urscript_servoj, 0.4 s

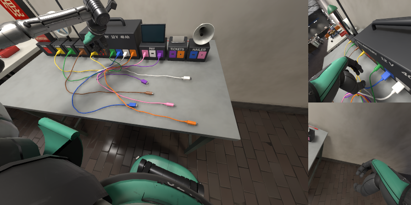R joints 150 84 -84 113 -90 109 -139, 394 -386 359, 1 1 -100, 96 -27 0, 24, tips 15 27 124, 24 66 125, 6 66 125, -10 40 66, -21 39 59. L joints 118 71 -106 99 56 -99 115, 539 473 97, 13 5 -99, -4 -100 -5, 23, tips 15 -28 124, 23 -66 125, 7 -66 125, -10 -40 66, -22 -40 58. Torso joints 176. Base. Head 21 46. Camera 163 29 385, 48 25 -84, 35 -93 -8
servoj([2.6137, 1.4653, -1.4723, 1.9758, -1.5724, 1.9068, -2.4275]) # right
rq_move(192) # right
set_thumb([0.015, 0.027, 0.124]) # right
set_index([0.024, 0.066, 0.125]) # right
set_middle([0.006, 0.066, 0.125]) # right
set_ring([-0.010, 0.040, 0.066]) # right
set_little([-0.021, 0.039, 0.059]) # right
servoj([2.0623, 1.2312, -1.8567, 1.7307, 0.9741, -1.7328, 2.0146]) # left
rq_move(194) # left
set_thumb([0.015, -0.028, 0.124]) # left
set_index([0.023, -0.066, 0.125]) # left
set_middle([0.007, -0.066, 0.125]) # left
set_ring([-0.010, -0.040, 0.066]) # left
set_little([-0.022, -0.040, 0.058]) # left
set_torso([0.176])
set_base([0.000, 0.000, 0.0000])
set_head([0.3706, 0.8007])

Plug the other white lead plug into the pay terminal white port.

servoj([2.6063, 1.4714, -1.4784, 1.9830, -1.5754, 1.8981, -2.4262]) # right
set_middle([0.006, 0.067, 0.125]) # right
servoj([2.0330, 1.1194, -1.8317, 1.9251, 0.9911, -1.6950, 2.0133]) # left
rq_move(193) # left
set_ring([-0.010, -0.041, 0.065]) # left
set_little([-0.022, -0.040, 0.059]) # left
set_torso([0.179])
set_base([0.000, 0.000, -0.0004])
set_head([0.3694, 0.8008])
